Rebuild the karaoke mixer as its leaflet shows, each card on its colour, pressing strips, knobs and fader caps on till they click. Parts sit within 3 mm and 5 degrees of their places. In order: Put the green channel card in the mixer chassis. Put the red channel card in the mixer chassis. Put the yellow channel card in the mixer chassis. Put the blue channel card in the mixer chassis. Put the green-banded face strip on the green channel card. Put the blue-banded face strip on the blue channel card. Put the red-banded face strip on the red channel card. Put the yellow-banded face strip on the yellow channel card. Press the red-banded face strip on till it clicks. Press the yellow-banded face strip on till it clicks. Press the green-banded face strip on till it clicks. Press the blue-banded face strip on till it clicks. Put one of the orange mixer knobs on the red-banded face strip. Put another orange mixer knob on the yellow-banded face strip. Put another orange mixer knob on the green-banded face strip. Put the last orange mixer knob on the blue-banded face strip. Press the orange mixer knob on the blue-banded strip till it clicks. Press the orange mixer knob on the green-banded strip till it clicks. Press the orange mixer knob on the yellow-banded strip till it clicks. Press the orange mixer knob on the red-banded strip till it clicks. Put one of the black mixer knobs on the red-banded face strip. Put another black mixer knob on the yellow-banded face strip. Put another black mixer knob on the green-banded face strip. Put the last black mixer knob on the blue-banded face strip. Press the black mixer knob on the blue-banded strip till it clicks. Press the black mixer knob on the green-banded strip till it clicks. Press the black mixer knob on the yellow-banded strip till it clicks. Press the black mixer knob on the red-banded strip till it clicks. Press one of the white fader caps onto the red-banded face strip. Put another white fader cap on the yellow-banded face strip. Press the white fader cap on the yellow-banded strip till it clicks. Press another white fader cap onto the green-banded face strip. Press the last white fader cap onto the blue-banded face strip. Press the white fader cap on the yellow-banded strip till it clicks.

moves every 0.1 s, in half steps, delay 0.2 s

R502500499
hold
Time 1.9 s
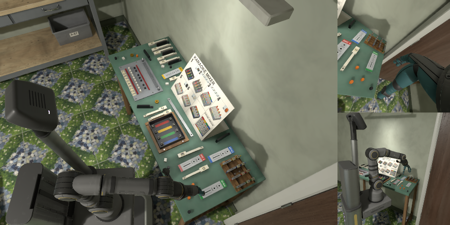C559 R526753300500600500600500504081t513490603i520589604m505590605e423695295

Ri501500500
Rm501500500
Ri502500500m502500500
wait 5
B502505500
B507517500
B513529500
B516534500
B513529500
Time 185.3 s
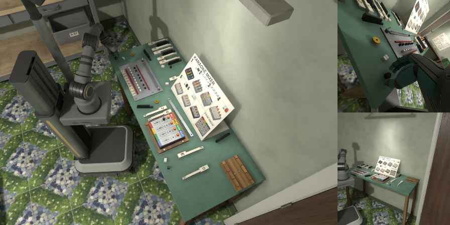C559 R410807549500600500574500433028t512519605i520559605m506560606e398724495

hold
hold
Rt500505500i500497500m500496500
Rt500507500i500495500m500494500
Rt500507500i500495500m500494500
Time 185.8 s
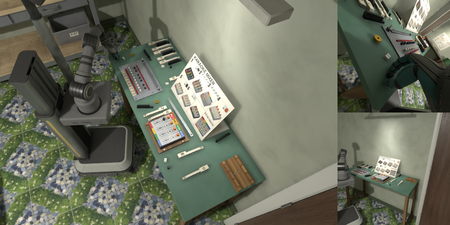C559 R410807549500600500574500433025t512521605i520558605m506558606e398724495

Rt500506500i500495500m500494500
Rt500506500i500495500m500494500
Rt500506500i500495500m500494500
Rt500502499i500494500
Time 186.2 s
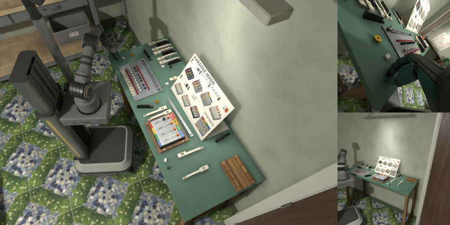C559 R410807549500600500574500433013t513527605i520552605m506552606e398724495

Rt500501499i500494500m500499499
Rt501508498i499498499m499496498
Rt501514496i499497498m499494497
R501496497
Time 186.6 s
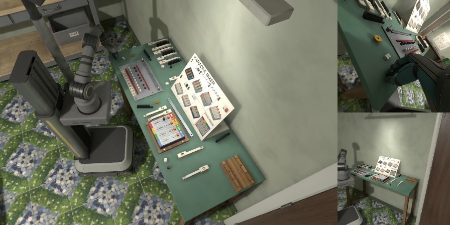C559 R410807549500600500574500433009t512528605i520549606m505550606e398724495

R501472497i499496498
R502442496e504478483
R508410490e505464471
R517392478500502500500t501510497
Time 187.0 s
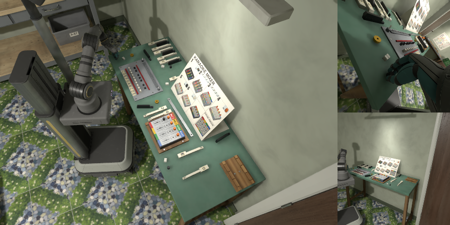C559 R410804549500600500574500433008t513530605i520550605m505550606e398723494

R535410447500506500500
R557440414498508501500
R574470389498510501500t501513496i499494498m500493497
R581488378498510501500t501514495m500492497
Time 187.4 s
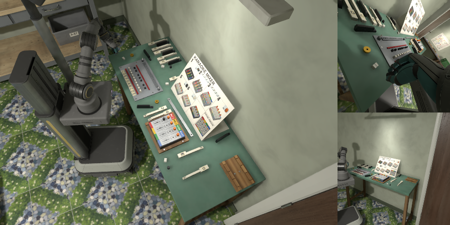C559 R414790543500600501573500431008t513530605i520550605m505550606e399714486

R583496374500510500500t501515495i498493498
R585498373500510500500t501514495m500492496
R585500373500510500500
R584498371497510499500
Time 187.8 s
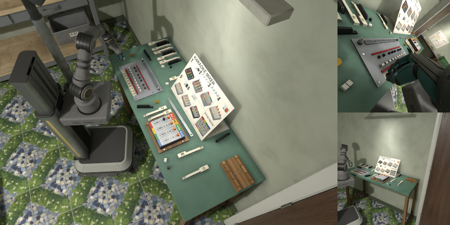C559 R429789521500600501568501427007t513530605i520550605m506550606e400704472

R582500372497510499500
R583498374498510501500
R585498373500512500500
R585498373500512500500
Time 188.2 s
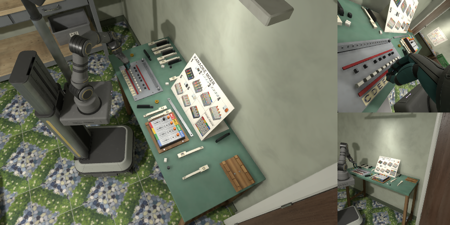C559 R441789501500600500564500424007t513530605i520550605m506550606e397699460

R582500372499510498500t500510497i499495498m499494497
R583500374499510498500t500511496i499494498m499493497
R583500374499510498500t500513496
R583498374500510500500t501514495i499493498m500492497
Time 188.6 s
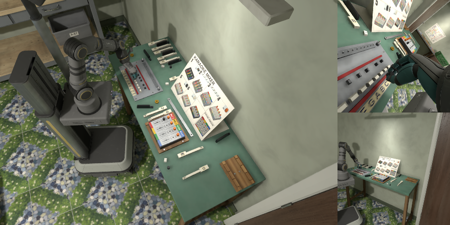C559 R454789481500600500560500420007t512530605i520550605m505550606e395697453

R583498374500510500500t501514495
R582498372500510500500
R582500372499510498500
R582500372499510498500
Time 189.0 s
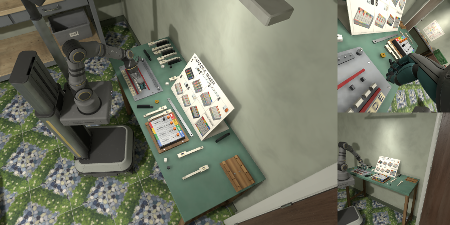C559 R467789461500600501555501417007t512530605i520549605m505550606e395696449

R583500374499510498500
R585498373499510498500
R585498373499510498500
R585498373499510498500
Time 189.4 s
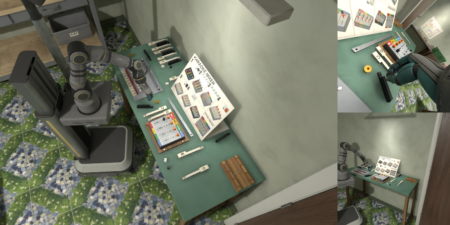C559 R480789442500600501551501414007t512530605i520549605m506550606e401697447

R585498373499510498500
R585500376499510498500
R583500377499510498500
R578504384500508500500
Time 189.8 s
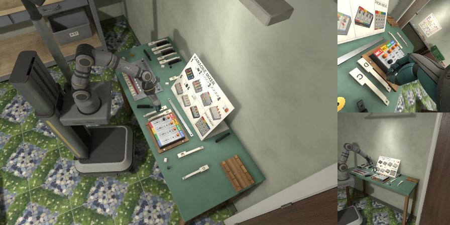C559 R491789424500600500546500411007t512530605i520549605m506550606e410700445

R563512408500506500500
R543518437499504498500
R525516468
Rt501511496
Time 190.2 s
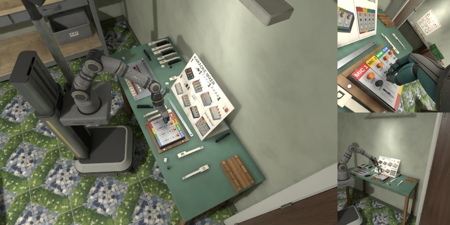C559 R502791408500600500543500410007t512530605i520549605m506550606e420705442

R504504495t501509497i499495498m500493497
hold
Rt501510497
Rm499494497
